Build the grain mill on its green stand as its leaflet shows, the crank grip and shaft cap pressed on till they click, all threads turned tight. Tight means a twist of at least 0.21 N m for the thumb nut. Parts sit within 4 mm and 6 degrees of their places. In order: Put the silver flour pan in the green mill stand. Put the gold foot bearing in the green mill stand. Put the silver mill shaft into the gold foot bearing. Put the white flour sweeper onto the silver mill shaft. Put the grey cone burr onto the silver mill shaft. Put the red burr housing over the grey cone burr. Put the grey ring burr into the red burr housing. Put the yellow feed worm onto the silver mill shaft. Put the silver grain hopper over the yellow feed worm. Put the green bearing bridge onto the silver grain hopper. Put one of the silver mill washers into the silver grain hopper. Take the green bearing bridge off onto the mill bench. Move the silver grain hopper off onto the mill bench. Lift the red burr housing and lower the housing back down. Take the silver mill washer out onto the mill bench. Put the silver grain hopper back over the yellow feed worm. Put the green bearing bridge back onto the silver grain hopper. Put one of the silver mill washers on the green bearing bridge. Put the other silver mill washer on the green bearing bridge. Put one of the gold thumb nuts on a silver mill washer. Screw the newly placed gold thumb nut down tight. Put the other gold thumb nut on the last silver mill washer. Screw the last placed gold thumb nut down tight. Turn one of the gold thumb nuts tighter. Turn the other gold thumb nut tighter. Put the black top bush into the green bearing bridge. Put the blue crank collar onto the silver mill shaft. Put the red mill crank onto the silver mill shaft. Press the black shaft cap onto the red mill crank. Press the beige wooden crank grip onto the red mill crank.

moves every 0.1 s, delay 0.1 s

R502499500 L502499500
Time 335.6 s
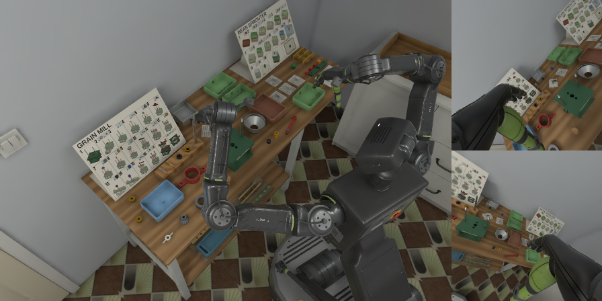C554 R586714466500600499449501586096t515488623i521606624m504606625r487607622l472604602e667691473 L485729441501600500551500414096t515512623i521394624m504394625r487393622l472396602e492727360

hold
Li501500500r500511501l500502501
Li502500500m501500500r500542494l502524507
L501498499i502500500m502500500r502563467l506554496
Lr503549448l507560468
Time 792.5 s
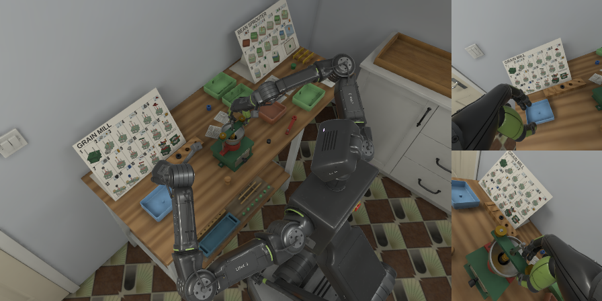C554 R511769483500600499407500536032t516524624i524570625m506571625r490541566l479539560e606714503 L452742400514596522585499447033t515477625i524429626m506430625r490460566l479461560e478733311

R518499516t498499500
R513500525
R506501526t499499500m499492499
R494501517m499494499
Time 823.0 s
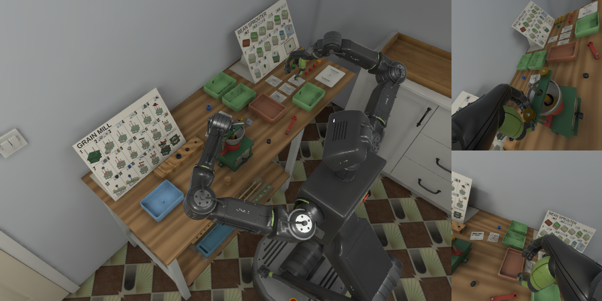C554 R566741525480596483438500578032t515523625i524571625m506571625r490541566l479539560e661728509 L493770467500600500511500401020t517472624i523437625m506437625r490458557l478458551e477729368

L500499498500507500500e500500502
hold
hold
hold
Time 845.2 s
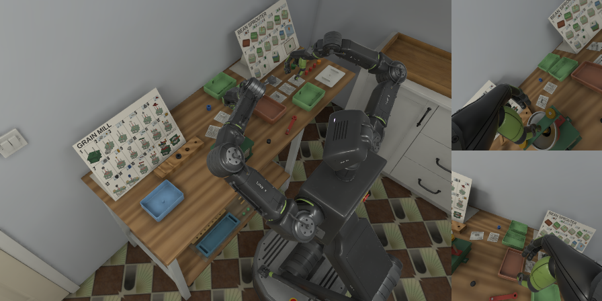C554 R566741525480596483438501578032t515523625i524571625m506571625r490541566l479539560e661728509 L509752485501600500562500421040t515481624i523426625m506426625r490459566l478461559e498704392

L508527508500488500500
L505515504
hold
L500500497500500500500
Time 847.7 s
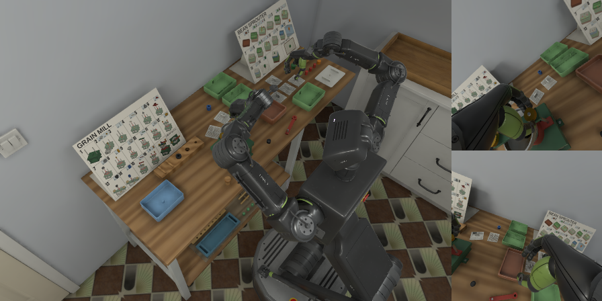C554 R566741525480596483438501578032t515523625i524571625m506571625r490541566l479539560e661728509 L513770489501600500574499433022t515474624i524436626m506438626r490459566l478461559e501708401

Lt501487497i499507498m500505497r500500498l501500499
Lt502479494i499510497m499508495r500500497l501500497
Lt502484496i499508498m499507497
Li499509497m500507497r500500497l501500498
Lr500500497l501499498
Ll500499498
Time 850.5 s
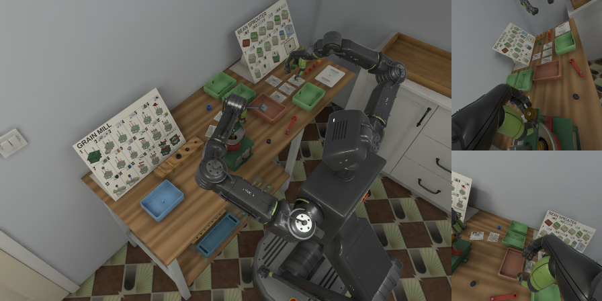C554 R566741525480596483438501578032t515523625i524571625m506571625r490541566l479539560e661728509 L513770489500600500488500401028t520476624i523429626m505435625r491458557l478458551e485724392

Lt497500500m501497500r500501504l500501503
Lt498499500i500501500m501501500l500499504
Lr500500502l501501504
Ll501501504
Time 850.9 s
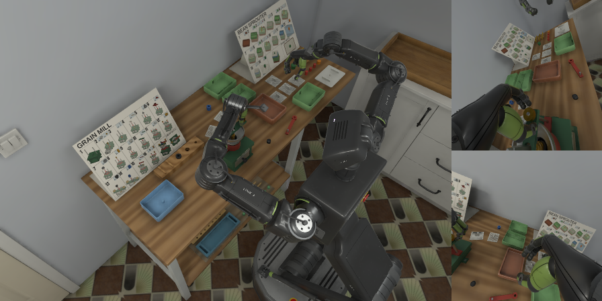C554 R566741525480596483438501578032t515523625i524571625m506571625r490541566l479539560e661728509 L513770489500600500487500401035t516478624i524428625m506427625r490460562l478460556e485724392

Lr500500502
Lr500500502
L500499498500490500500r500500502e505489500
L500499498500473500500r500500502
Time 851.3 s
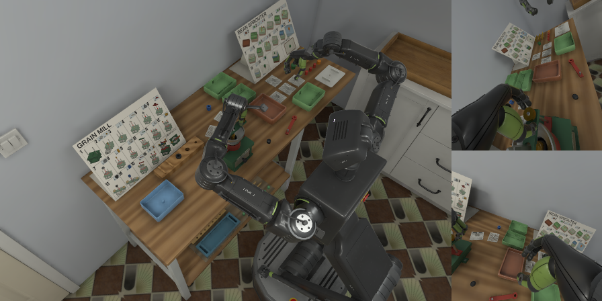C554 R566741525480596483438501578032t515523625i524571625m506571625r490541566l479539560e661728509 L513770489501600500490500401034t515478624i524429625m507428625r490460565l479461559e485724392

L501499498500462500500
L501499499500458500500
L500499499500457500500e527473518
L499499499500457500500
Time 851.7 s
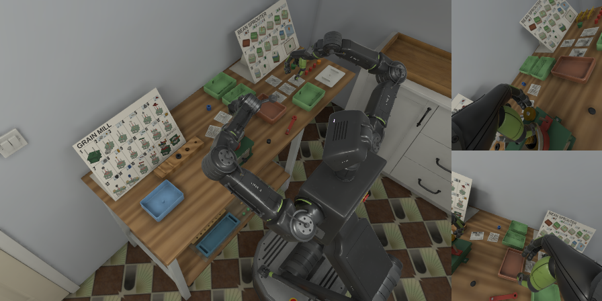C554 R566741525479596483438500578032t515523625i524571625m506571625r490541566l479539560e661728509 L513770489501600500544499410034t515478624i524429625m507428625r490460566l479461560e492714394

L499498499501467500500
L500499498500484500500
L500498498
hold
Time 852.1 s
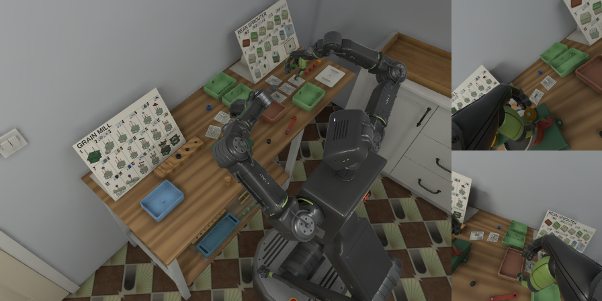C554 R566741526480596483438501578032t515523625i524571625m506571625r490541566l479539560e661728509 L513770489501600500574499433034t515478624i524429625m507428625r490460566l479461560e501707401

hold
Lt500495500i500505500m500504500
hold
Li500505500m500504500
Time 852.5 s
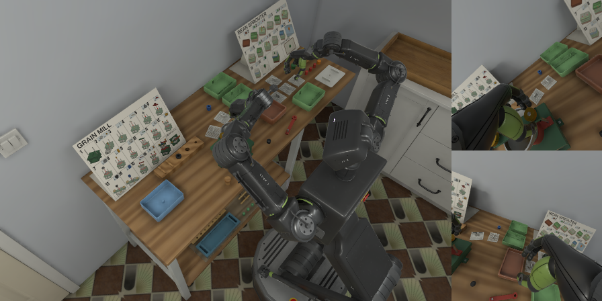C554 R566741525480596483438501578032t515523625i524571625m506571625r490541566l479539560e661728509 L513770489501600500574499433029t515475624i524431625m507430625r490460566l479461560e501707401

Lt500496500i500505500m500504500
Lt500501500i500502500m500504500
Li499500500m500504501
Li500499500m500504501
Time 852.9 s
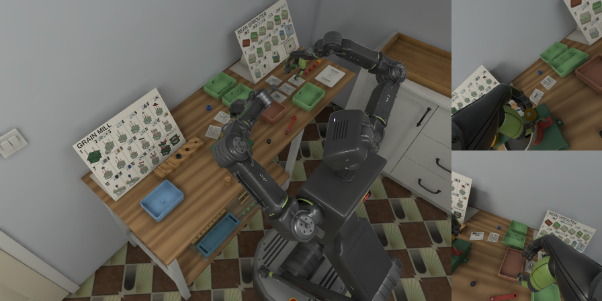C554 R566741525480596483438501578032t515523625i524571625m506571625r490541566l479539560e661728509 L513770489501600500574499433025t515474624i524434626m507435625r490460566l479461560e501707401

Lt500495499i500504499m500501499
Lt501486497i499508498m499504497r500500498l500499498
Lt501486497i499508498m499505497r500500497l501500497
Lt501486496i499508498m500506498l501500497
Lt501485496i499509497r500500497l501500497
Li498510497m500506498r500500497
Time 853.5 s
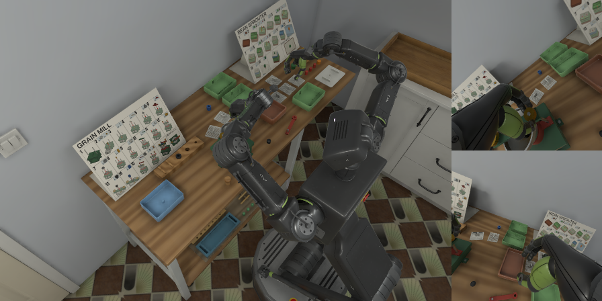C554 R566741525480596483438501578032t515523625i524571625m506571625r490541566l479539560e661728509 L513770489501600500574499433021t516472624i524435625m506437624r490460563l479461557e501707401

L500499499l500500498
Lt501485496r500500497l500500498
L500499499501507500500
L500499499501520500500m500505498r499499497l500499498e488505489
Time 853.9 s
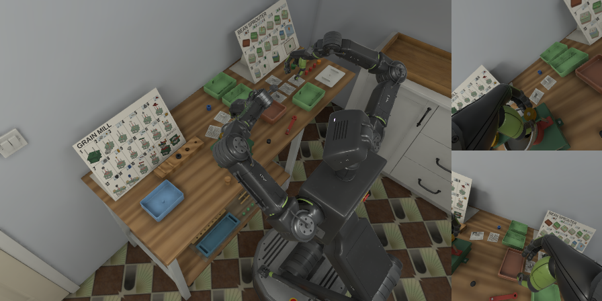C554 R566741525480596483438501578032t515523625i524571625m506571625r490541566l479539560e661728509 L513770489501600500574499433020t515472624i524435625m506438625r491460560l479461554e501708401

L500499498500529500500t501483495
L500499499500531500500t499481494i499511497m500506498
L501499499500532500500t496479493i499513496m500507497r500499499l500499499
L500499498500532500500t495478493m500508497
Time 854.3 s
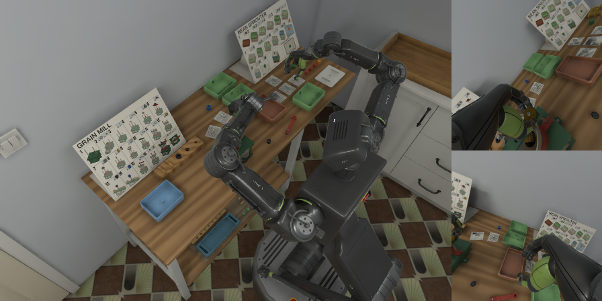C554 R566741525480596483438501578032t515523625i524571625m506571625r490541566l479539560e661728509 L513770489501600500539499408020t520471624i524436625m506438625r490459557l479460552e494712396

L500499498501532500500r500499499l500499499e484521492
L501499498501533499500r500499499
L503499498500526499500t497479493i497514496m500505498
L503499499500513500500
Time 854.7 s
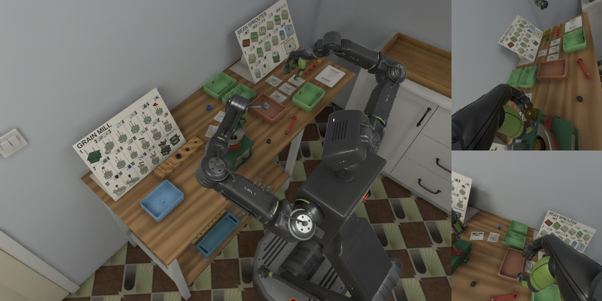C554 R566741525480596483438501578032t515523625i524571625m506571625r490541566l479539560e661728509 L512770489501600500494500400018t518470624i525434626m505440624r490458556l478458551e487721392

hold
Lt494480493i498516495m501504499r500499499
L502499498
Lt496490497i499508498m501502499
Lt501500500i499500500m500500499r500501500
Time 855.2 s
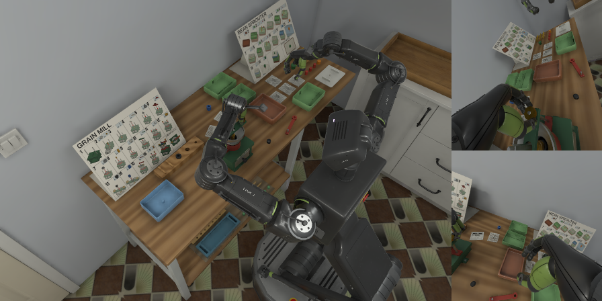C554 R566741525480596483438501578032t515523625i524571625m506571625r490541566l479539560e661728509 L512770489501600500488500401018t519470624i524434626m505440624r490457556l478458551e486724392

Lt500502500i499498500m500498500
Lt499504500i499496500m500496500
Lt498506500i500494500m500491501r500501502l500501501
Lt497506500i500496500m501490501r500501503l501503503
Lt497503500i500499499m502492500r500501507l501502505
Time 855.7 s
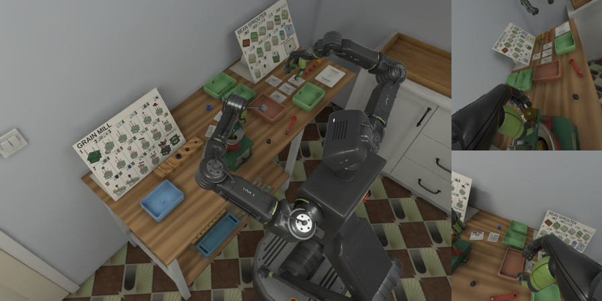C554 R566741525480596483438501578032t515523625i524571625m506571625r490541566l479539560e661728509 L513770489501600500488500401028t519475624i523429626m505434625r490458556l478459551e486724392

Lt497501500i500501499m501498500l500501503
Li500501500l500500502
Lr500500502l500500502
Lr500500502
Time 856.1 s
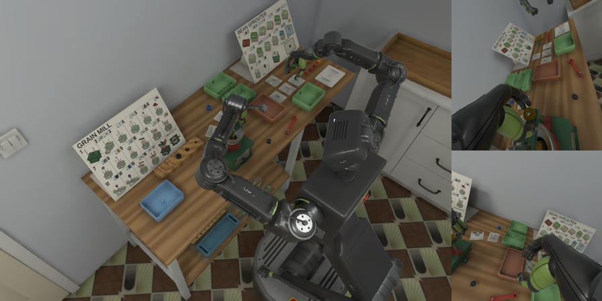C554 R566741525480596483438501578032t515523625i524571625m506571625r490541566l479539560e661728509 L513770489501600500488500401035t516478624i523428625m506428625r490459563l478461555e486724392

Ll500500502
Lr500500502
L500499499500490500500l501500502
L500499499500473500500e512476502
L501499498500462500500
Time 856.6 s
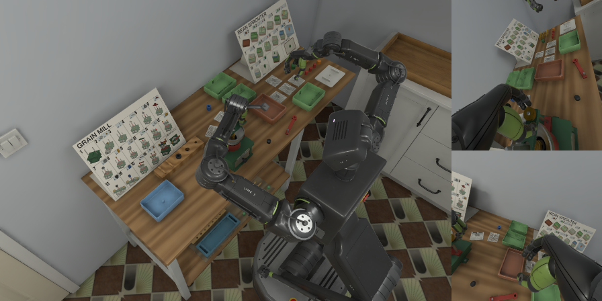C554 R566741525480596483438501578032t515523625i524571625m506571625r490541566l479539560e661728509 L513770489501600500494500400034t515478624i523428626m506428625r490459566l478461558e486723392

L501498498500458500500
L500499499500457500500e528474518
L499499499500457501500
L499498499500467501500
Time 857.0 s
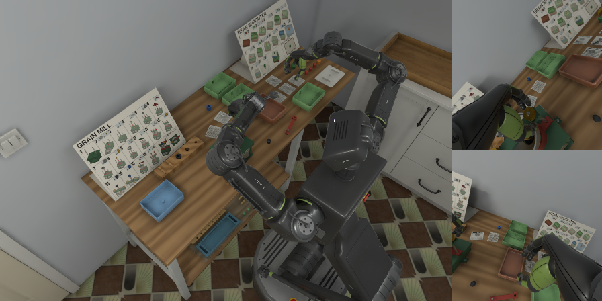C554 R566741525479596483438500578032t515523625i524571625m506571625r490541566l479539560e661728509 L513770489501600500558499419034t515478624i523428626m506428625r490459566l479461559e496710396

L500499499501484500500
L500499498
hold
hold
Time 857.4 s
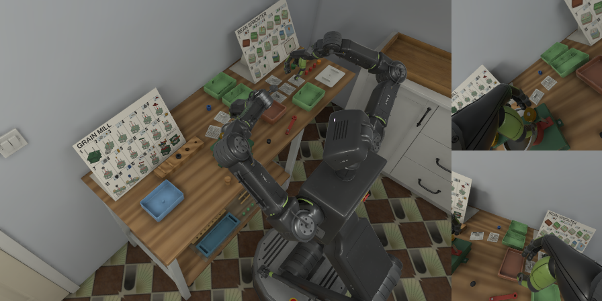C554 R566741525480596483438501578032t515523625i524571625m506571625r490541566l479539560e661728509 L513770489501600501575500433034t515478624i523428626m506428625r490459566l479461559e501707401

Lt500495500i500506500m500504500
hold
Lt500495500i500506500m500505500
Lt500496500i500506500m500504500
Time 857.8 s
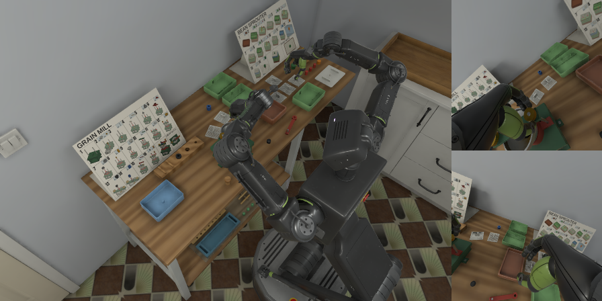C554 R566741525480596483438501578032t515523625i524571625m506571625r490541566l479539560e661728509 L513770489501600500574500433026t515474624i523433626m506432625r490459566l479461559e502707401

Lt500501500i500501499m500504500
Lm500505500
Lm500505500
Lt500495499i500503499m500501499
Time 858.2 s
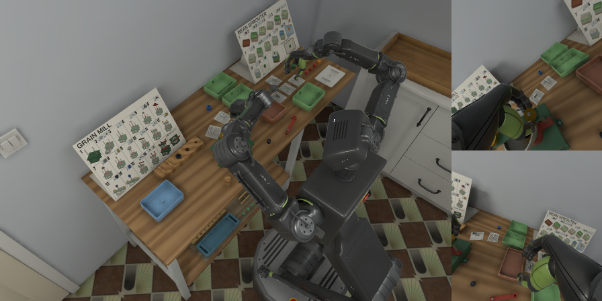C554 R566741525480596483438501578032t515523625i524571625m506571625r490541566l479539560e661728509 L513770489501600501574500433024t515474625i524434625m506436625r490459566l479461559e502707401

Lt501488497i499506499m500503498r500500498l500500498
Li499506499r500500497
Lt501488497i499507499m500505498l501500497
Lt501486497i499509498m500506498r500500497
Lt501485496m500507497r500500497l501500498
Ll500500498
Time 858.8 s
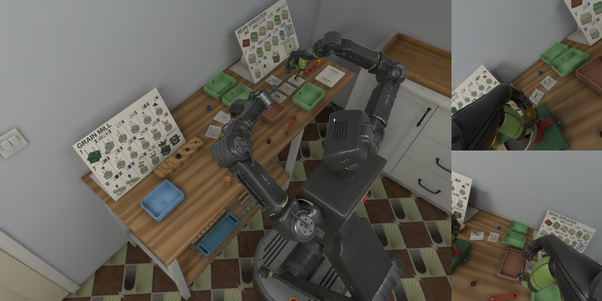C554 R566741525480596483438500578032t515523625i524571625m506571625r490541566l479539560e661728509 L513770489501600500574500433021t516472624i524435626m506437625r491460563l480461556e502707401

Lr499500497l500500498
L500499499500507500500m500506498l500500498
L500499499500520500500r500499497l500499498
L500499499500529500500t500484495i498509497l500499498e481510485
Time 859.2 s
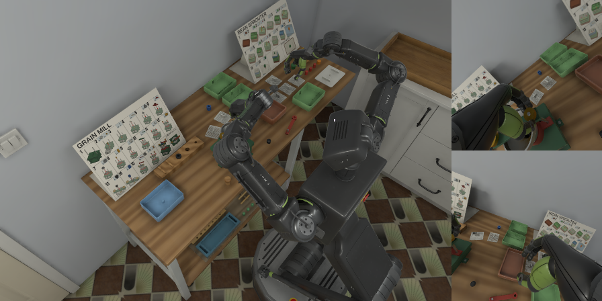C554 R566741525479596483438501578032t515523625i524571625m506571625r490541566l479539560e661728509 L513770489501600500574500432020t516472624i524435625m506438625r490460560l479461554e501707400

L500499499500532500500t499482495i498510497m500507497r500499498
L501499499500532500500t497480494i498512497m500507497r499499498l500499499
L501499499500532500500t495479493i499512496m500508496
L500499498500532500500t493480493r500499499l500499499
